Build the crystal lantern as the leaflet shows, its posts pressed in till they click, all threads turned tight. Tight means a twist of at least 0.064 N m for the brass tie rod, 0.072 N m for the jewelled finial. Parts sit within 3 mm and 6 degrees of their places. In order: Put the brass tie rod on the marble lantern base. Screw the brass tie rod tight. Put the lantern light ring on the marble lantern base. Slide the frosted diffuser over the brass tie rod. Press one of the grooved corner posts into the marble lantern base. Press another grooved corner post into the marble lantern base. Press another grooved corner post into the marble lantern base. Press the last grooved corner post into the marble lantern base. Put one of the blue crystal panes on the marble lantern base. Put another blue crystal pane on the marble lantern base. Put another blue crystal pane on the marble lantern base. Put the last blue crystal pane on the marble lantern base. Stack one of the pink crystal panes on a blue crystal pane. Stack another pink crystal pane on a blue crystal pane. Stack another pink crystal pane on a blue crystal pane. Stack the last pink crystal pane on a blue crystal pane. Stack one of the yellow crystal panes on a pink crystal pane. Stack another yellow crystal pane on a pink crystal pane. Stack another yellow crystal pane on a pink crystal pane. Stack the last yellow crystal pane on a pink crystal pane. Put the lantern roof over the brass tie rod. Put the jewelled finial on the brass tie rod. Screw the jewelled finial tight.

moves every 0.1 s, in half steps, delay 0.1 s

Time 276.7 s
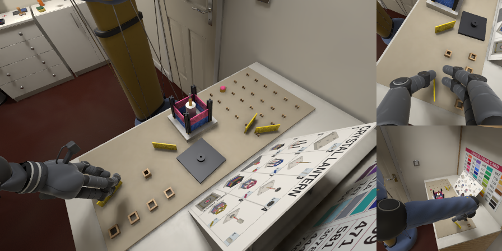C552 R431624299533589532579492439013t500481676i515517678m485517678e335497346

R477526482
R490520494497498501500
R496512500
R497504503
R499500504
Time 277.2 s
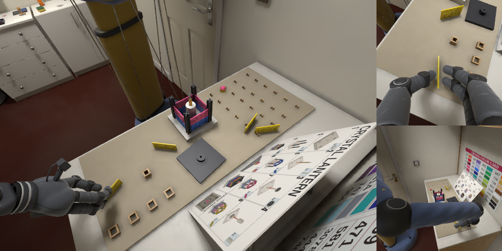C552 R425630293531590532581493442013t500481676i515517678m485517678e339499345

hold
hold
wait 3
R500494504
hold
hold
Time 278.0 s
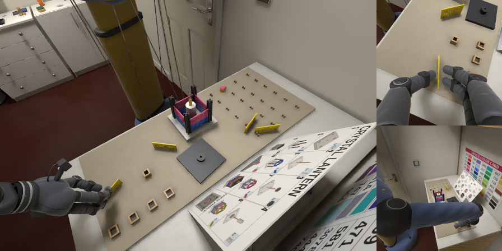C552 R425631294531590532581493442013t500481676i515517678m485517678e339499345

hold
R501506503
R503518503
R503530503500498500500
R503536503
R501530503500500500500
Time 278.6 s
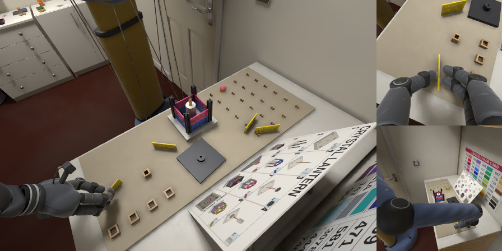C552 R425636294530590532581493442013t500481676i515517678m485517678e341501344

R499518504
R499506504e518502492
Re516500493
hold
Rt500504500i500497500m500496500
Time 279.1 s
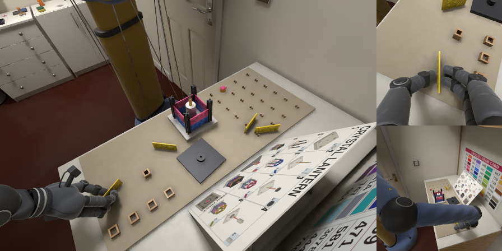C552 R425640294530590532581493442013t500481676i515517678m485517678e343502343

Rt500505500i500496500m500495500
Rm500495500
Rt500505500i500496500m500495500
Rt500505500i500496500m500495500
Ri500496500m500495500
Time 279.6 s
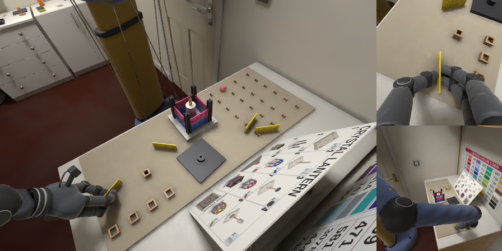C552 R425640294530590532581493442002t500487677i515512678m485511678e343502344

Rt500501500i500499500m500499500
Rt500509495i500494497m500493496
Rt500518491i500487494m500486493
Rt500523487i500483492m500482491
Rt500522488
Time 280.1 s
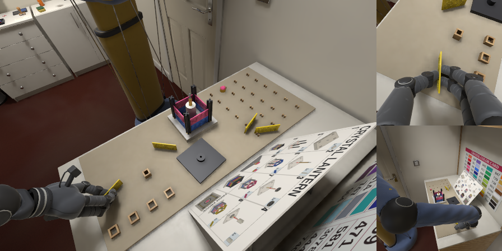C552 R425640294530590532581493442000t500490676i515510677m485509678e343502344

Ri500483492
Rm500482492
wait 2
R499486502
R500474504
R503456508
R508444512
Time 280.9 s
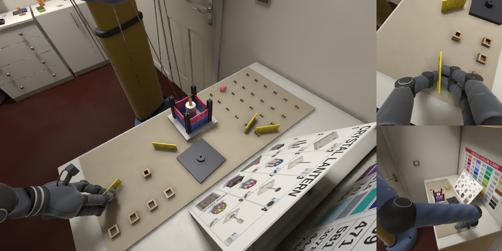C552 R426637294530590532581493442000t500490676i515510677m485509678e342501344

R528432526500504500500
R551426546501508498500
R568430562501510498500
R577442572503512499500
R584452577503512499500
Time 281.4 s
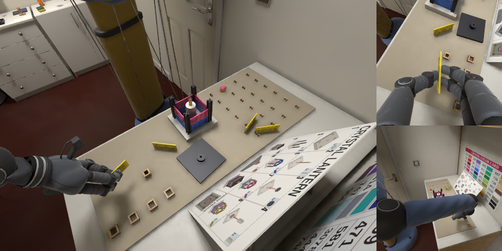C552 R437620304533590530578492437000t500490676i515510677m485509678e335496346

R587458580501512496500
R587464580501512496500e508496497
R587466580503514497500e516496493
R588466581503514497500
R588468582501512496500
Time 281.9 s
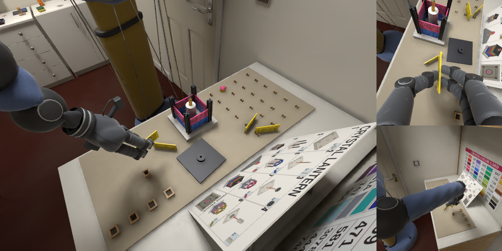C552 R460611323537589527569493428000t500490676i515510677m485509678e335495346

R588466582501512496500
R588466582504514495500
R588466581504514495500e538504485
R585470579501512496500
R579474572501510496500
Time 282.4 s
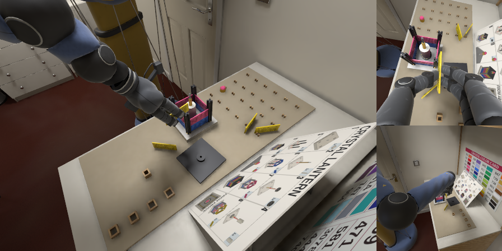C552 R484603344543587523560492420000t500490676i515510677m485509678e343497343

R567484565503510497500
R550498548501508496500
R533512535501506498500
R516520519
R505520509
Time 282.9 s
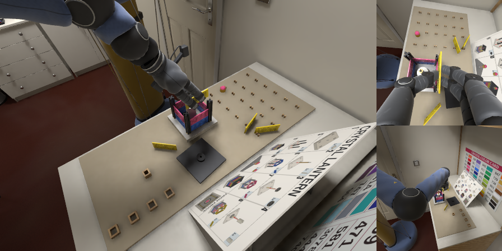C552 R499603356546586521554492416000t500490676i515510677m485509678e354500340

R499514504
R499506504
hold
hold
hold
hold
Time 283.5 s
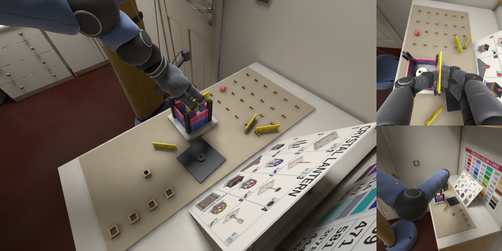C552 R499606356546586521554492416000t500490676i515510677m485509678e355501339

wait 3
R499498504499500497500
R499498504497500497500
R499500504
R500502504
R500506504
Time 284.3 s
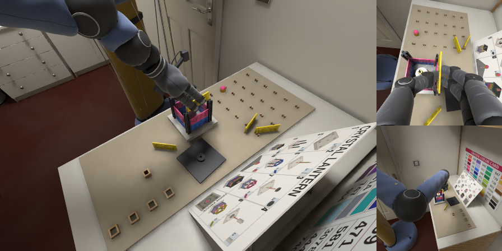C552 R499606356547586520554490416000t500490676i515510677m485509678e354502340

R499504502
R496502500
R496500500499500502500
R497500503496500505500
R500498504495500507500
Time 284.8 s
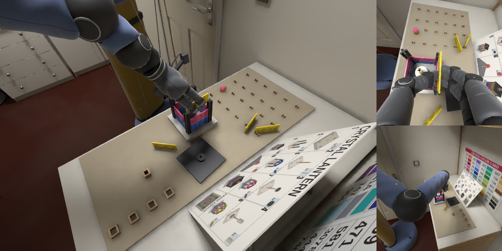C552 R498608356546586520554491416000t500490676i515510677m485509678e354502340

R502502505494500509500
R503502503495500507500
R503502503496500505500
hold
R499498504
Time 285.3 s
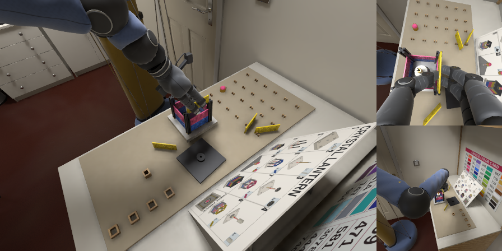C552 R499609356542589517554490417000t500490676i515510677m485509678e358502339

hold
hold
hold
R500508504e504500500
R500522504e504504500
R501530503e509508499
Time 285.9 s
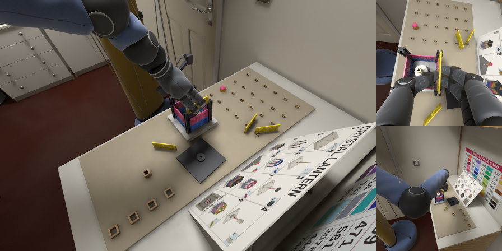C552 R499611356541589517554490417000t500490676i515510677m485509678e359502338

R499530502
R499522502
R499514504
hold
R500500504
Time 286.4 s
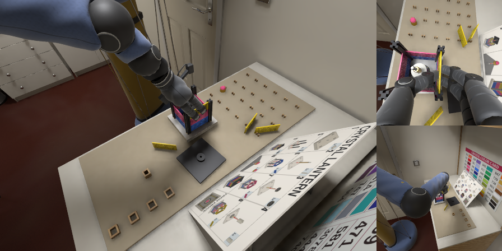C552 R499617356542589517554490417000t500490676i515510677m485509678e361504338

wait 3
R499496502
R499494502t500516492i500487494m500486493
R501494503t500505498i500495498m500495498
Rt500499500i500501500m500501500
R501496503t500498500i500502500m500502500
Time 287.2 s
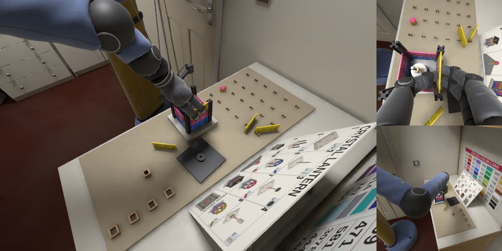C552 R499617356542589517554490417000t500489676i515510677m485509678e361504338

Rt500498500i500503500m500503500
hold
Ri500501500
Rt500500499i500499500
Ri500499500
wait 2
R499486502
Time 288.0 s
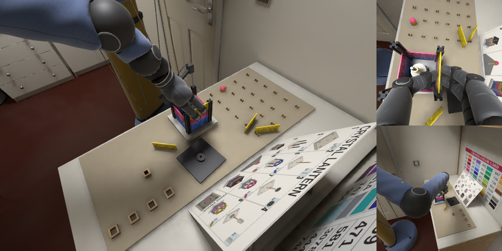C552 R499617356542589517554490417004t500486675i515513677m485513678e361504338

R499472502
R501456503
R503448503
R512452503496498505500m500501500
R528464505490496509500t500496501i500504500m500504500
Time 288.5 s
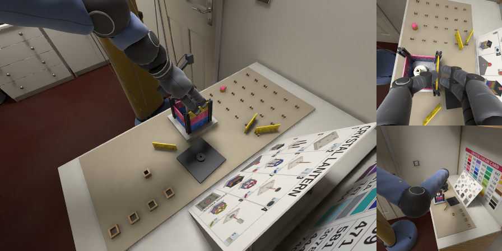C552 R499608356542589516554490417004t500486675i515513677m485513678e359502338

R552484510483494517500
R572498514476492523500e637496480
R581508513472492526500e663502486
R581512513473492526500m500501500e667508496
R576516515472492527500t500499500e675504505
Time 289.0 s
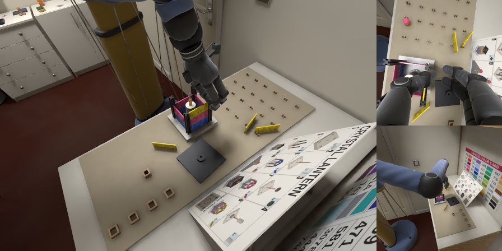C552 R515607357526597502561486422012t500482676i515516677m485516678e386501334

R572514514474492526500
R572516514474492526500
R572518514474492526500
R572524514474490526500
R566526513477492525500e656498556
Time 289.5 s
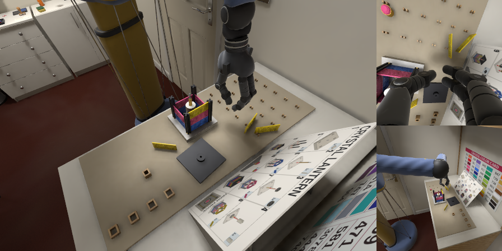C552 R533612359504598483570485431013t500482676i515516677m485517678e429501339

R564526513480492524500e653482563
R560530511480492522500e652472572
R558540512480494522500e645482579
R554542511481494520500e636494587
R542544508485494516500e611500579
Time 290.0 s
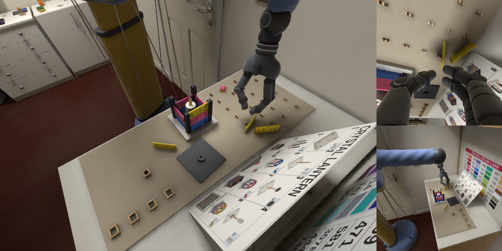C552 R549621361485593467577490437013t500482676i515517677m485517678e467496355

R527540507489496511500e582500565
R513532505e552502542
R506518502e526502521
R499512502e510508508
R499506504
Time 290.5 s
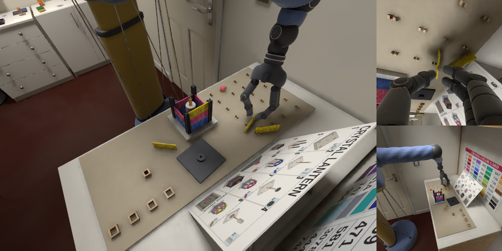C552 R555630361479590461579492439013t500482676i515517677m485517678e485495368

hold
hold
R500496504499500502500
hold
hold
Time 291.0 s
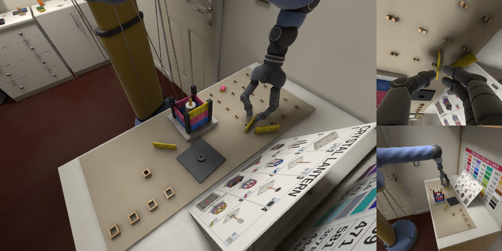C552 R555631361479590461579493440013t500482676i515517677m485517678e486495369

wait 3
R499498502
hold
hold
R499498502
R499506502
R499518502
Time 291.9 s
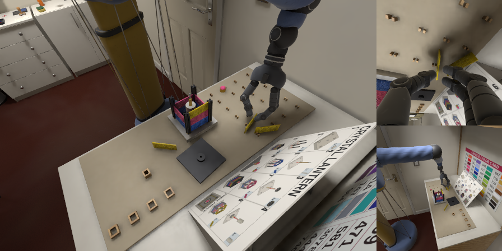C552 R554631361479589461579493440013t500482676i515517677m485517678e486496369

R499530502
R499534502
R499530504
R499520504
R501506503
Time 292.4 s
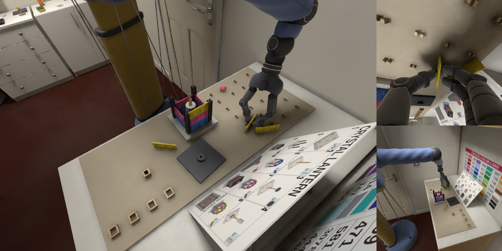C552 R554639361478589461579493440013t500482676i515517677m485517678e487501370

hold
hold
Rt500504500i500497500m500496500
Rm500495500
Rt500499500i500496501m500495500
